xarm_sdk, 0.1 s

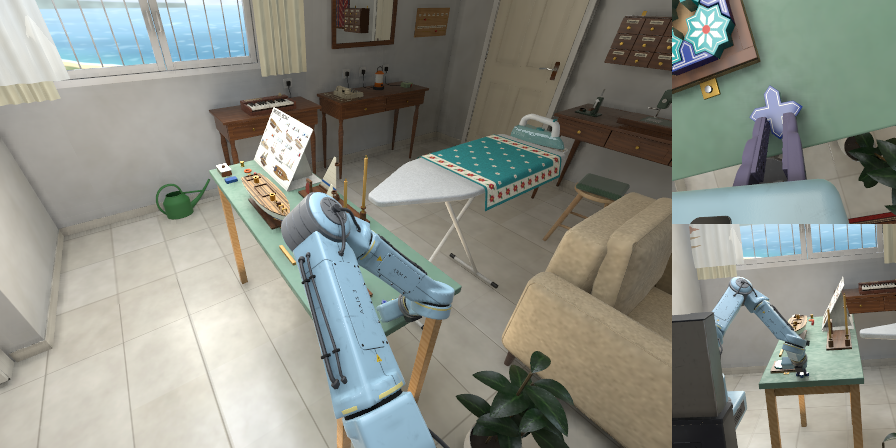R 436 -301 31, 61 -5 -79, -9 -100 0, 16. Base. Camera 16 139 723, 70 -42 -58, -51 -86 0
arm.set_servo_cartesian([435.8, -300.9, 30.8, 179.8, -37.7, -4.8])
arm.set_gripper_position(187)
base.move(0.0, 0.0, 0.0)

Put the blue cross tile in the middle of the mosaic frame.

arm.set_servo_cartesian([445.2, -296.0, 56.7, 179.8, -37.7, -4.3])
arm.set_gripper_position(143)
base.move(0.2, -0.1, 0.0)
